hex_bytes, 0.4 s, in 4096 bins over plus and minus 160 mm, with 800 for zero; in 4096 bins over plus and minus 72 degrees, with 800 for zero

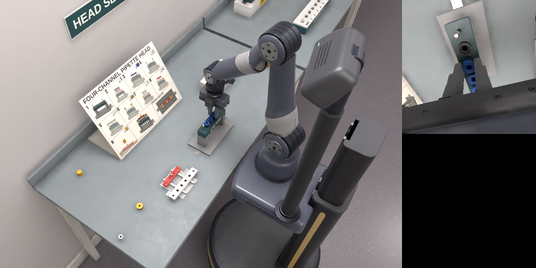R 57 1131 971, 0 100 0, 84 0 -55, 20. Base. Camera 1262, 0 79 61, 100 -1 0

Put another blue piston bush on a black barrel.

7F980287D800800800FFF800800800
